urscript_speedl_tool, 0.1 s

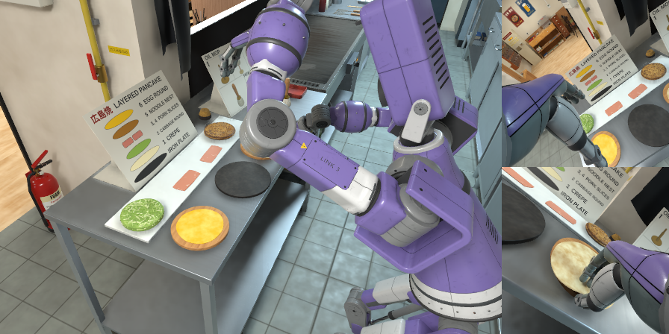R 132 800 1188, -16 98 12, -90 -19 39, 21, tips 15 30 125, 21 67 126, 4 64 125, -12 63 122. L 3 356 853, 0 100 0, 88 0 -47, 96, tips 15 12 123, 21 -106 124, 4 -106 125, -13 -107 122. Base. Camera 824, 1 60 80, 100 -2 0

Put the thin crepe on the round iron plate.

speedl(in_tool([-0.002, 0.016, -0.003, 0.42, 0.00, 0.06]), a=5) # right
rq_move(235) # right
set_thumb([0.010, 0.063, -0.020]) # right
set_index([0.000, -0.038, -0.012]) # right
set_middle([0.000, -0.020, -0.006]) # right
set_ring([0.000, 0.000, 0.000]) # right
speedl(in_tool([0.000, 0.000, 0.000, 0.00, 0.00, 0.00]), a=5) # left
rq_move(0) # left
set_thumb([0.000, 0.000, 0.000]) # left
set_index([0.000, 0.000, 0.000]) # left
set_middle([0.000, 0.000, 0.000]) # left
set_ring([0.000, 0.000, 0.000]) # left
set_base([0.000, 0.000, 0.00])
